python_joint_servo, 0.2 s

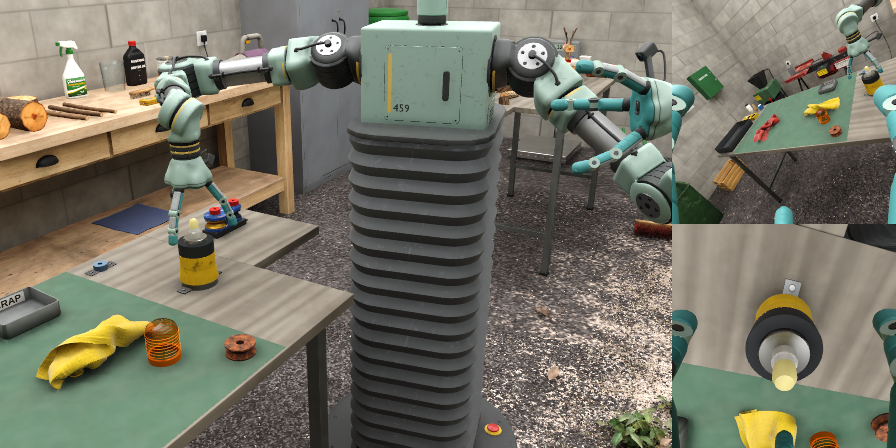R joints 48 80 -56 119 -132 105 123, 357 -429 139, -1 0 -100, 49 87 0, 142, tips 0 -80 147, 71 41 147, -71 41 147. L joints 35 45 17 99 -92 107 -165, 459 302 441, 28 -96 -7, -96 -28 -6, 142, tips 0 82 147, 71 -41 147, -71 -41 147. Torso joints 456. Base. Camera 1475 283 661, -87 -31 -38, -32 95 -2
right.servo_j([0.842, 1.400, -0.973, 2.077, -2.307, 1.840, 2.150])
right.gripper.move(0.142)
right.move_thumb(0.000, -0.080, 0.147)
right.move_index(0.071, 0.041, 0.147)
right.move_middle(-0.071, 0.041, 0.147)
left.servo_j([0.608, 0.786, 0.292, 1.728, -1.613, 1.873, -2.872])
left.gripper.move(0.142)
left.move_thumb(0.000, 0.082, 0.147)
left.move_index(0.071, -0.041, 0.147)
left.move_middle(-0.071, -0.041, 0.147)
torso.move(0.456)
base.move(0.000, 0.000, 0.000)

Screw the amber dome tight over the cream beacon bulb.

right.servo_j([0.846, 1.401, -0.972, 2.079, -2.309, 1.844, 2.145])
right.move_thumb(0.000, -0.077, 0.147)
right.move_index(0.068, 0.039, 0.147)
right.move_middle(-0.068, 0.039, 0.147)
